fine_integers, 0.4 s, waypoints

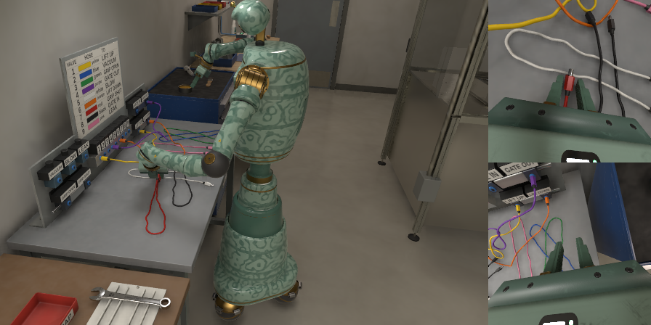R 410 -363 255, 50 0 -87, 0 -100 1, 26. L 414 237 32, 10 -60 -79, -99 -17 1, 25. Base. Camera -84 1515 827, 9 -88 -47, -99 -13 5
40992,-36254,25474,30305,42,8063,2555,41358,23665,3179,20104,-16929,6793,2539,0,0,0

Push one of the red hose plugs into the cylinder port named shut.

40995,-36264,25465,30305,40,8066,2555,41311,23635,3094,20115,-16975,6888,39,-6,-17,-1
